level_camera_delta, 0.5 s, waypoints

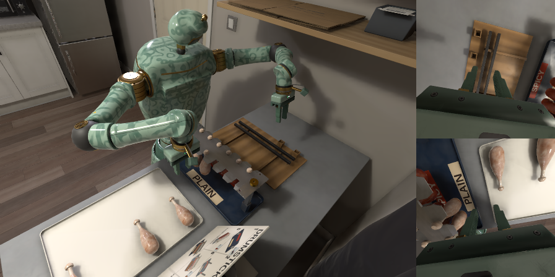R -56 583 468, -1 100 4, -76 2 -65, 36. L 366 558 756, 17 97 -20, -76 0 -65, 36. Base. Camera 754, 4 68 73, 100 -6 0

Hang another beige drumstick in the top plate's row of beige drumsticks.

R456584460496500498500 L500500500 B500500500
